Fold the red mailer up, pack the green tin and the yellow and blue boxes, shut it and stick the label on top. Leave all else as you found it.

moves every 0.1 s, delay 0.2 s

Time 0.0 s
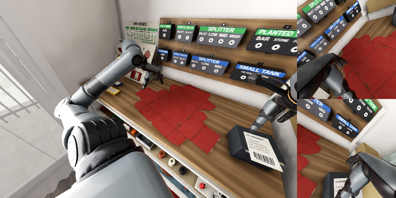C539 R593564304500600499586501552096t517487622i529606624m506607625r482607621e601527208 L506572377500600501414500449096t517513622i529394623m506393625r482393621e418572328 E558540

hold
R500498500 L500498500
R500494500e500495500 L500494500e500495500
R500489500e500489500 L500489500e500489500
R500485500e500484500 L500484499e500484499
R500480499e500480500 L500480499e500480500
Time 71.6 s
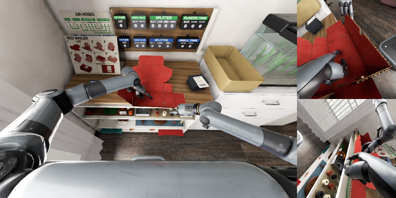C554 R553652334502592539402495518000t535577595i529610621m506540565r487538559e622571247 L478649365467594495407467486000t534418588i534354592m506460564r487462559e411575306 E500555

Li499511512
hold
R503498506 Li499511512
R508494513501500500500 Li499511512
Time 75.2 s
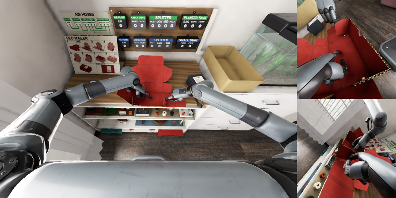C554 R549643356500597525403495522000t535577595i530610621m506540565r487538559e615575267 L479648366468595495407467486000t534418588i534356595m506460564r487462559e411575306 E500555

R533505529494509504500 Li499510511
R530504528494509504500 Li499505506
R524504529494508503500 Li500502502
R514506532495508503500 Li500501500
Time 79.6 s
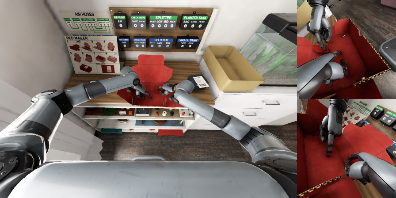C554 R529647368494599508444490582000t535577595i530610620m506540565r487538559e599594274 L479648366468595495406468486000t534418588i533356595m506460564r487462559e411575306 E500555

hold
hold
R501501501500499501500
R507499498497496506500
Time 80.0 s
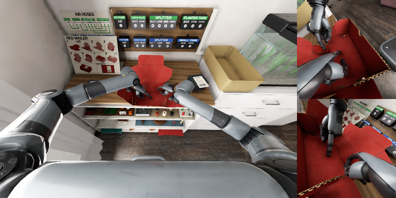C554 R529647368494599508444490582000t535577595i530610621m506540565r487538559e599594274 L479648366468595495406468486000t534418588i533356595m506460564r487462559e411575306 E500555

R513497494494493511500
R517497494494492514500
R520498495493492515500
R522500498493492515500
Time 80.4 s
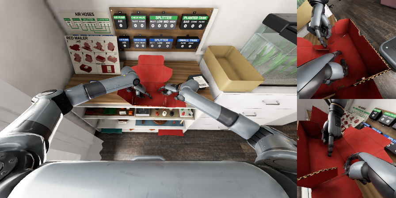C554 R533645366479598502438486578000t535577595i530611620m506540565r487538559e606588273 L479648366468595495406468486000t534418588i533356595m506460564r487462559e411575306 E500555

R523501501493492515500
R525501503493491515500i500499500
R526500504493491515500
R523498504494492514500
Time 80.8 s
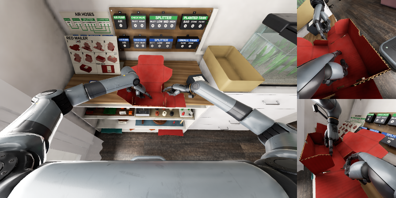C554 R543645365459591489433479571000t535577595i530610620m506540565r487538559e608584274 L479648366468595495406468486000t534418588i533356595m506460564r487462559e411575306 E500555

R517495505495493513500
R503489506494493513500 Li499510510
R491484507494493512500
R491489505496495507500
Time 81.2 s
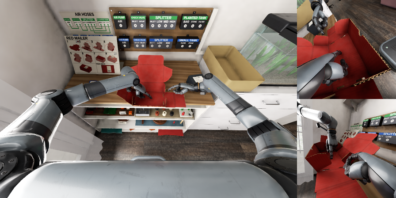C554 R548642366443579477431469566000t535577595i529610620m506540565r487538559e602587280 L479648366468595495406468486000t534418588i533357595m506460564r487462559e410575306 E500555

R496497502 Li499509510
Re501497501 Li499508509
hold
Li499510511
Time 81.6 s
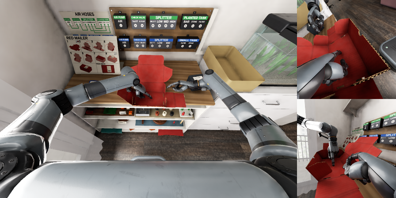C554 R546639366439574472430467564000t535577595i529610620m506540565r487538559e599587283 L479648366468595495406468486000t534418588i534356594m506460564r487462559e411575306 E500555

R500501501500500501500i500501500 Li499511512
Rt503503500i501506498m500499505r500499501
Rt514508497i502517491m500505533r501498519 Li499510511
Rt520515491i503522486m500546560r499522553 Li499509509
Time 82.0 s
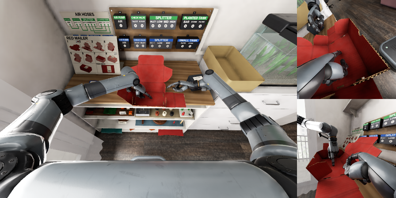C554 R546639366439574472431466564000t535578595i530612620m506540566r487538559e600587283 L479648366468595495406468486000t534418588i534356595m506460564r487462559e411575306 E500555

Rt519520484i503522483m500604537r494577554 Li499507508
Rt511518482m500601506r491607516 Li499506507
Rt502511488r492584485 Li499507508
R500501502i501506494m500519486 Li499506507
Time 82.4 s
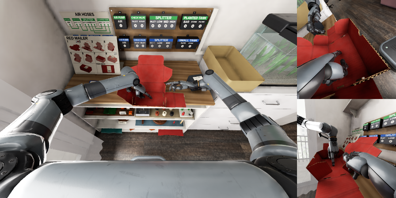C554 R546639366439574472431466564019t560597581i533637603m506629620r482605620e599587283 L479648366468595495406468486000t534418588i534355594m506460564r487462559e411575306 E500555

Rt497503498m500509492r499510490 Li499506507
hold
Rt499501499i500502498m500505495
R500501501t500500499 Li499507508
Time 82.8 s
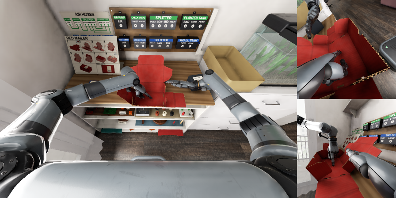C554 R546639366439574472431466564027t558603575i533643597m506651604r478644597e599587283 L478649365468595495407467486000t534418588i534354593m506460564r487462559e411575306 E500555

R497501502i500501498 Li499508509
R481502505497500500500 Li499509510
R464503507495501500500 Li499511512
R463503507496501499500i500501498 Li499511512
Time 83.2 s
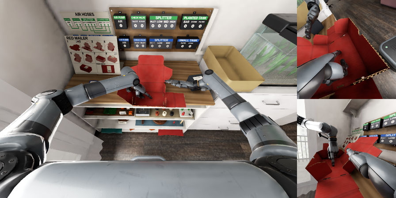C554 R543639367439573471431467564028t558603574i533642597m506653601r478644597e598587285 L478649366468595495407467486000t534418588i534355594m506460564r487462559e410575306 E500555

R472505503497500499500i500501498
R485508497501500500500i500501498
R495511490505500500500i500502497 Li499511512
R499511487510499500500e510506484
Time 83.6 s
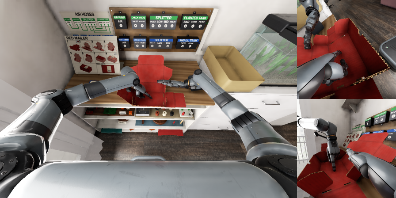C554 R530641368439573469431470565027t558603574i533641599m506653601r478644597e594590286 L479649365468595495406468486000t534418588i534355594m506460564r487462559e411575306 E500555

R500511486513499501500
R500512485513498501500r500499502 Li499509509
R501513485511497501500r500499502 Li499507508
R501514485506497501500 Li499507507
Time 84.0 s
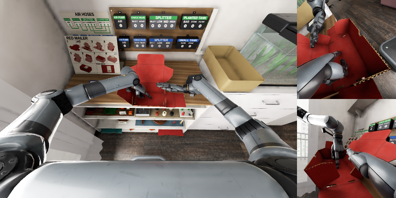C554 R530645361439578483429457556027t558603574i533640600m506653601r478646595e598593278 L479648366468595495406468486000t534418588i533356595m506460564r487462559e411575306 E500555

R500514486501498501500 Li499508508
R501512491r500497504 Li499507508
Rr500496505 Li499511511
hold
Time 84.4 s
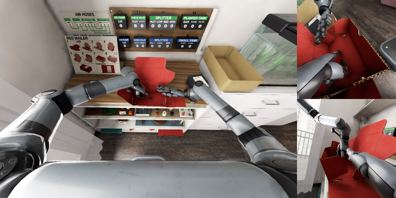C554 R530647357438578487429452552027t558603574i533640600m506653601r478647593e599595273 L479648366468594495407467485000t534418588i534355594m506460564r487462559e411575307 E500555

Rr501494507
L496506498499500505500i499510510e502497503
R500507503r501494507 L495492496499497503500i499508509e492491500
R500507504 L495474493500495500500i499506507
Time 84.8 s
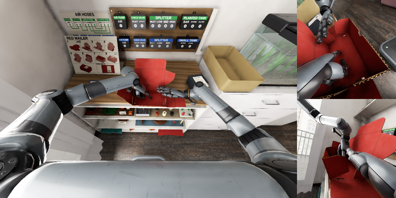C554 R530647357438578487429452551027t558603574i533640600m506653601r478645596e599595273 L479648365468595495407467485000t534418588i533357595m506460564r487462559e410575306 E500555

L497461493502494496500i500503504
L499459493502494495500i500496496
L500467492501495495500i501495495
L500478489501496495500i501495495
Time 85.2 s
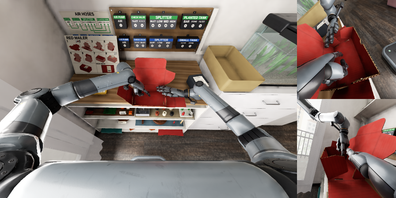C554 R530647357438578487429452551027t558603574i533640600m506653601r478644597e599595273 L478633362474596495407473476000t534418588i533362602m506460564r487462559e401569303 E500555

Rr501495506 L501490479501495495500
L502498468501494495500i500499499
L502504457501494494500i500499499
L503507451501494493500i500499498
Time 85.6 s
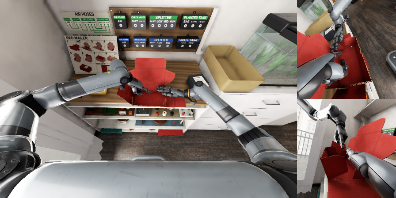C554 R530647357438578488429452551027t558603574i533640600m506653601r478644597e599595273 L478627352482598496407481468000t534418588i533357597m506460564r487462559e392568296 E500555

L505508453501494493500
L507509459501494494500i500498498
L511514471501493497500i500496495
L516519482500492499500
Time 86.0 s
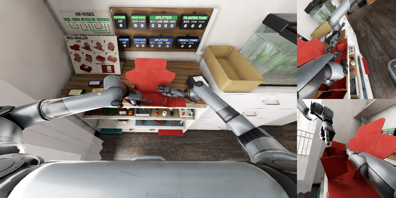C554 R530647358438578488429452551027t558603574i533640600m506653601r478644597e599595273 L480630331492600497409492459000t534418588i533358598m506460564r487462559e383571282 E500555

L522525489500490499500i500499498
L525528494500489500500
Rr501496505 L520520500500490500500i500502502
L513510507500492500500i500502502
